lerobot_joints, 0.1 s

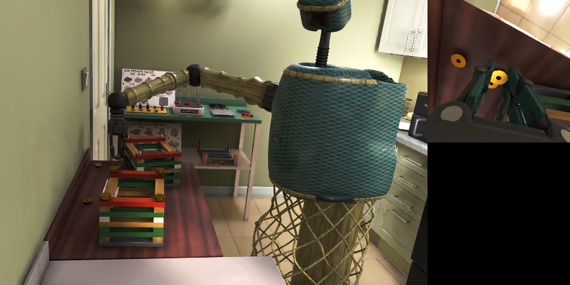R joints 101 69 68 99 101 72 121, 718 -458 60, 2 19 -98, -100 8 0, 25. Torso joints 674. Base. Camera 990 1165 626, -40 -87 -29, -92 39 9
{"j1.pos": 100.7, "j2.pos": 69.3, "j3.pos": 68.2, "j4.pos": 99.2, "j5.pos": 101.3, "j6.pos": 71.6, "j7.pos": 121.3, "grip.pos": 22, "t1.pos": 673.5, "forward.pos": 0.0, "left.pos": 0.0, "turn_left.pos": 0.0}

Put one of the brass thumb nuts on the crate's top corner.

{"j1.pos": 104.6, "j2.pos": 69.8, "j3.pos": 69.0, "j4.pos": 99.8, "j5.pos": 103.0, "j6.pos": 76.0, "j7.pos": 121.8, "grip.pos": 0, "t1.pos": 673.6, "forward.pos": 0.0, "left.pos": 0.0, "turn_left.pos": 0.0}
